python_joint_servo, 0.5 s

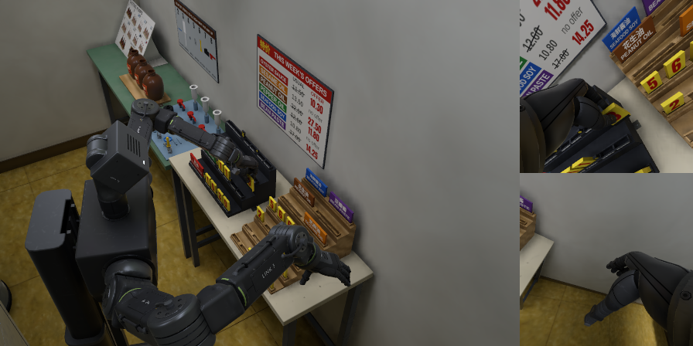R joints -29 134 41 109 98 -56 53, 528 -226 406, 0 0 -100, 100 0 0, 81, tips 13 -10 103, 18 89 104, 3 90 105, -11 90 102, -24 88 86. L joints 113 88 -127 125 46 -61 72, 454 390 182, 2 0 -100, -93 -36 -2, 0, tips 13 -30 105, 13 -47 106, 6 -37 58, -8 -34 52, -18 -33 47. Torso joints 742. Base. Camera 251 -849 1344, 14 73 -67, 98 -19 0
right.servo_j([-0.499, 2.336, 0.714, 1.906, 1.702, -0.974, 0.933])
right.gripper.move(0.081)
right.move_thumb(0.013, -0.010, 0.103)
right.move_index(0.018, 0.089, 0.104)
right.move_middle(0.003, 0.090, 0.105)
right.move_ring(-0.011, 0.090, 0.102)
right.move_little(-0.024, 0.088, 0.086)
left.servo_j([1.972, 1.530, -2.209, 2.175, 0.808, -1.069, 1.250])
left.gripper.move(0.000)
left.move_thumb(0.013, -0.030, 0.105)
left.move_index(0.013, -0.047, 0.106)
left.move_middle(0.006, -0.037, 0.058)
left.move_ring(-0.008, -0.034, 0.052)
left.move_little(-0.018, -0.033, 0.047)
torso.move(0.742)
base.move(0.000, 0.000, 0.000)

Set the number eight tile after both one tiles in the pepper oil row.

right.servo_j([-0.502, 2.338, 0.714, 1.903, 1.701, -0.973, 0.932])
left.servo_j([1.888, 1.785, -2.206, 2.072, 0.788, -0.863, 0.981])
left.move_thumb(0.014, -0.034, 0.103)
left.move_index(0.014, -0.043, 0.104)
